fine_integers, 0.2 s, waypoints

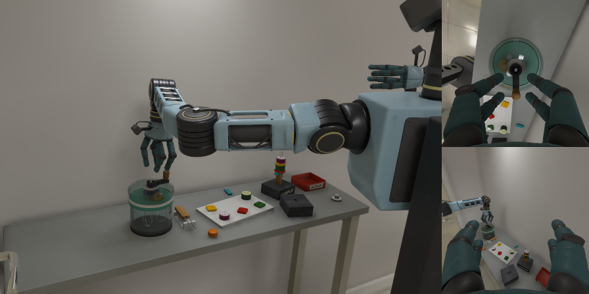R 420 -48 477, 40 91 -7, 92 -40 2, 112, tips 19 -66 131, 19 66 131, -19 66 131, -19 -66 131. L 395 603 202, -6 7 -100, 82 57 0, 36, tips 18 26 131, 19 -26 131, -19 -27 131, -19 26 131. Base. Camera -729 581 648, 94 -14 -33, -13 -99 5
41955,-4824,47692,-15629,-10492,-14757,11170,1858,-6585,13116,1857,6568,13122,-1857,6568,13122,-1857,-6569,13122,39540,60308,20165,-14100,-27109,-610,3582,1842,2602,13132,1857,-2600,13075,-1857,-2655,13115,-1857,2575,13125,0,0,0

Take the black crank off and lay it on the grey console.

41954,-4831,47693,-15621,-10488,-14763,11170,1858,-6583,13116,1857,6567,13123,-1857,6567,13123,-1857,-6567,13123,39597,60397,19262,-14098,-27107,-617,3583,1828,2652,13157,1857,-2631,13081,-1857,-2681,13121,-1857,2607,13131,4,3,0
